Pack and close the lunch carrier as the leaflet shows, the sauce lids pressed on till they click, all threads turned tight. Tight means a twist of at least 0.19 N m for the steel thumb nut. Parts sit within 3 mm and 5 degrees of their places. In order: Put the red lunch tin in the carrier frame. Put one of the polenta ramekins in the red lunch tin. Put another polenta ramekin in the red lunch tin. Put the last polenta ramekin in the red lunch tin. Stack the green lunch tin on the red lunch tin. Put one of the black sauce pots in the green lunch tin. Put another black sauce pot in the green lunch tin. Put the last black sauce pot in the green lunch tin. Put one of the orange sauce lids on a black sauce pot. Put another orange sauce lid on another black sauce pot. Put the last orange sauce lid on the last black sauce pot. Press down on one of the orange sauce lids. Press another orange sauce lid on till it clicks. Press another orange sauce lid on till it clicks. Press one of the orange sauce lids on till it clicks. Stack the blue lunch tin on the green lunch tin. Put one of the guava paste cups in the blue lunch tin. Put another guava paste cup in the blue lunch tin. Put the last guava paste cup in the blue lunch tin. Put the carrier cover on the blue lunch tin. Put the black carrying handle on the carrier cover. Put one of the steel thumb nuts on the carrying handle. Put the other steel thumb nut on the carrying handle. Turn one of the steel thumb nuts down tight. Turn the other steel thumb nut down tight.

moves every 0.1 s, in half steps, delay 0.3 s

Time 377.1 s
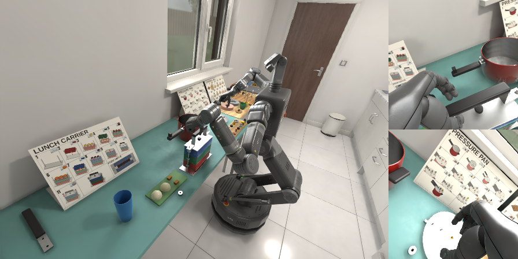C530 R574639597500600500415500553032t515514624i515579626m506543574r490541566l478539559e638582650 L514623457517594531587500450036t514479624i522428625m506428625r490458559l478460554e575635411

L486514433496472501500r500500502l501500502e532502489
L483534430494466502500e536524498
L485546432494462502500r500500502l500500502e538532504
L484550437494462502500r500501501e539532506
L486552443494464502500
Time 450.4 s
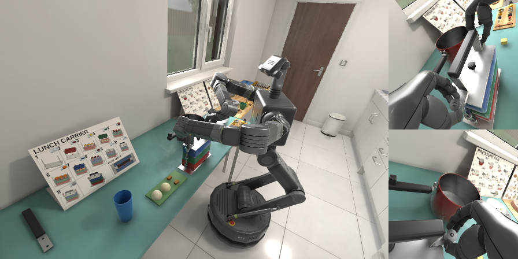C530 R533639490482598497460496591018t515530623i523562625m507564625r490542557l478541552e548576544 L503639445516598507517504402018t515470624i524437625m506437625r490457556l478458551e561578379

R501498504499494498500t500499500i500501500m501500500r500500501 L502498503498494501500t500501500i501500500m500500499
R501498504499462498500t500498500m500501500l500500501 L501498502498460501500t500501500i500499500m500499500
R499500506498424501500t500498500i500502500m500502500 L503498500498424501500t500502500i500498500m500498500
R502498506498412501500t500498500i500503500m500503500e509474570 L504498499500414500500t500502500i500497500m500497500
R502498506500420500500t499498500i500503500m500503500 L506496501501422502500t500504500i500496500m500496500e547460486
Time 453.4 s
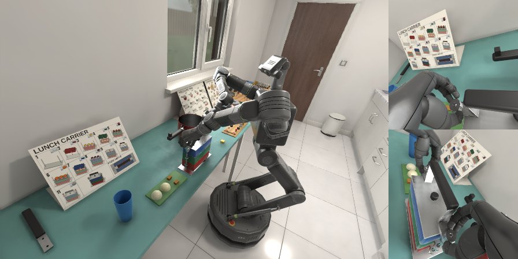C530 R533639491500598483403496478022t515527624i524565625m506564625r490540566l479539559e555574582 L503639445497598517600503498022t515472625i524434625m506435625r490460566l479461559e573550386

R500496500498528501500t505536483i498485495m499483492r500500497 L500496500500528500500r500500497
R500496500498528501500i498486495r500500497l501501498e494486465 L500496500500528500500t501473489i499512496r500500497l501499497
R498496501500528500500t505533485l501501498 L500496503500528500500t501473489r500500497e497468537
R498496501500528500500t505530487i499488496m500485493r500500497l501501498 L497496502500526503500t500475490i498511497m500513495r500500497l500500498
R501496502500534500500t504523492i499492498m500489496l500500498 L497496502500532503500t499483494i498507498m501508497r500500497l500500498e503556443
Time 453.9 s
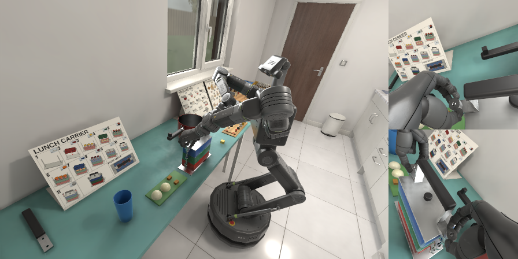C530 R534639491497598482400496497016t514531623i523562624m505563624r490540562l479539556e553573577 L504639445501598518597503478016t517468623i524437624m505437624r490460563l479461557e574548388

R501496502500542500500t503519494i499494499m500491497r500501497l500500498 L498498504500542500500t498485495i499505499m501507498l500500498
R502496499500548500500t501512497i499496499m500494498l500500498 L501498502502550499500r500499497l500499498
R502498499500552500500t501507499i500498500m501496499r500501498l500501498 L503498500502552499500t498485495i499505499m500506498l500499498
R501498502500556500500t502506499i500499500m501497499r500501498 L502498503500558500500t498488497i499504499
R503498500500570500500e486522431 L501498504498570501500t498487496i499505498m500508497r499499499l500499499
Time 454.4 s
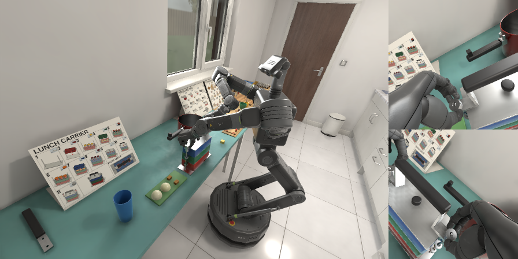C530 R534639490491598485406497533017t514531624i523563625m505563625r490541558l479540553e551571565 L503639445506598517584504445017t516469624i524437625m506436625r491460558l479460553e574562377

R503498500500580500500t502506499i499500500r500501499l500501499 L501498504500582500500t499489497i499503499m500507498
R502498499500578500500t502505499m500497499r499501500 L501498504500580500500t499491497i499502499m500506498r499499499l500499499e450516530
R502498499500566500500t502504499l500500501 L501496504501566502500t499490497i499503499r500498499
R503498500500542500500r500500501 L504496505501542502500t500488496i500504499m500507497
R504498502500518500500t502505498m500496498 L504496505500518500500
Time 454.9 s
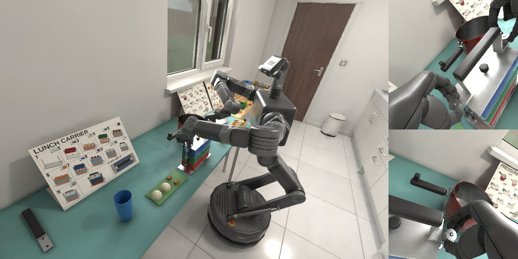C530 R533639490484598492438496578019t514529625i523563625m506564625r490542556l478542551e548574551 L503639445515598510541503409018t515469624i523436624m507436625r490458556l478459551e567576375

Rt502507498i500498499m500495498 Lt500484495i500505499m499508497
Rt502509498i500497499m499494498r500501500 Lt501482494i499506498m499509496
Rt502514496i500494498m499491497 L504496502t501480493i499506498m499510496
Rt503519494i499492498m499489496r499501499l500500499
Rt502518495 Lt501481494e502514493
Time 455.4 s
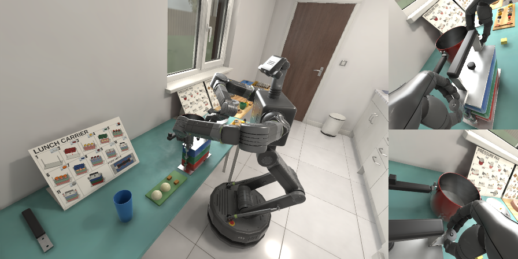C530 R534639490483598496460496591019t515530624i523564625m506564625r490542557l478541552e548576544 L503639445516598507517504402017t515469624i524438624m506436625r490457556l478458550e561577380

Lt500486496i499503499m500508497e503522490
R501498502t501510497i499495499m500494498 Lt500491498i499502500m500505499
R500498503t500502500i500499500m500499500l500500501 L500498503500498500500t500498500i500501500m500501500
R498498504498484501500t500499500i500501500m500501500r500500501 L498498501500482500500t500501500i500499500m500499500
R498500504498446501500t500499500i500502500m500502500 L500498500498446501500m500498500
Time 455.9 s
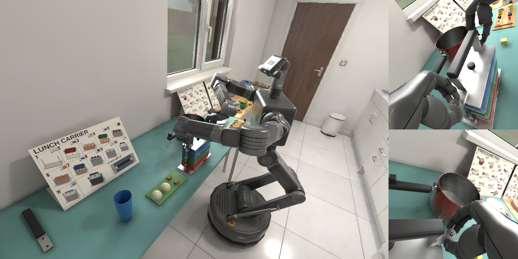C530 R534639490483598496459496591017t515531624i523563625m506563625r489543557l478541551e548576544 L503639445516598507517504402017t514469624i523438624m506436625r490457556l478458550e561579379

R500500503500418500500t500499500i500503500m500503500 L502498499498418501500t500501499i500498499m500498499
R501498504501420502500t500498500i500504500m500503500e509474566 L504498499500420500500t500502500i500498500m500497500
R502496506500432500500t500498499 L504496502501432502500i500498500
R501496504500438500500t500498499i500501500 L503496500500438500500t500502500i500498500
R500498503500440500500 L504498502500442500500i500499500m500499500r500501502l500501501e521460505
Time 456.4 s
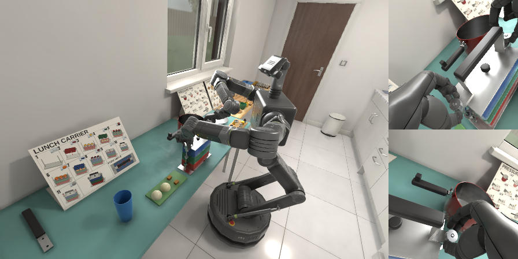C530 R533639490486598490426497568023t515528625i523565625m506565625r489543558l477541552e548574552 L503639445512598512556503417022t514472624i524435624m506434625r490457556l478458550e567577374

R501498502500444500500 L504498502500444500500t501502500i500499501m500499500r500504503l500501503
R501498502500446500500m500501500 L504498502500446500500i500498501r500501505l501502506e507462512
R500498503498446501500i500501500r500499501l501499501 L504496502500446500500m501499500r500501504l501501504e501488504
R500498503500446500500r500500502l501498503 L503498500500444500500t500501500r500498505e493506500
R500498503500446500500m500501500r500500502l501499503 L502498499500444500500r500501505l500500502
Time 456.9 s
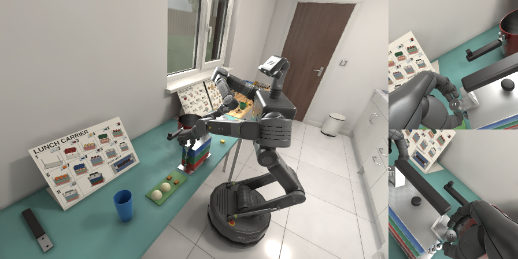C530 R533639491493599484402496519027t515525624i523567625m506567625r489543558l477541552e551572568 L503639445504598517590504457027t515474624i524433625m506432625r490459558l478459552e574567374

R501496502498460501500i500501500r500500502l501499504 L500496500501458502500
R502498503498482501500r500500502 L500496503r500501503
R501498502500496500500 L501496502500494500500l500500502
Rr500500502
Rt500499500m501500500r500498505l500500503 Ll501500502
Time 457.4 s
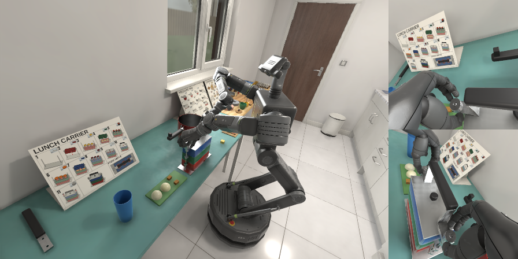C530 R533639491500598482403496476028t515525624i523568625m506569625r490542561l479539556e555575583 L503639445496598518600504499029t515475624i524431625m507431625r490460565l478460557e572565376

R503498500t500503500i500496500m501495500 L502498503t500496500i500505500m500505500
hold
R503498500500502500500m500495500 Li500505500
Rt500503499i500500499m500499499l501500500 L501498502500502500500t500499500i499500500m499500500
R503498500500514500500t501517496i499494498m499494497r500500498l501500498 L500498500500514500500t501489497i499506498m499505498r500500499l500500499e507494500
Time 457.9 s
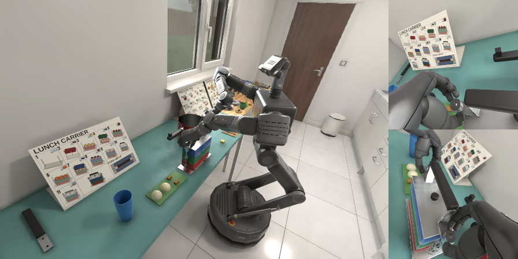C530 R533639491501598483403496476026t515525624i523567625m507567625r490540566l478539559e555575583 L503639445496598518600504500025t515474624i524433625m507433625r490460566l479461559e572565376

R503498500500532500500t503531488i498487495m499487493r500500497l501500497 L501498502500532500500t503474491i498513496m499512495r500500497l500500497e512478506
R503498500498544501500t505538482i498483494m499484492 L501498502500544500500t504464484i498519493m499518492e513472508
R501498502498548501500t505536483m499483492r500500497l501500497 L500498500500548500500t504467485m500516493r500500497e508472511
R501496502500550500500t505536483i498483494m499481492r500500497 L498496501500548500500t503470487r500500497l501500498
R498496501500550500500t505534484i497484494m500482492l501500498 L497496502498548501500t502474490i497514495m501513495l501499498
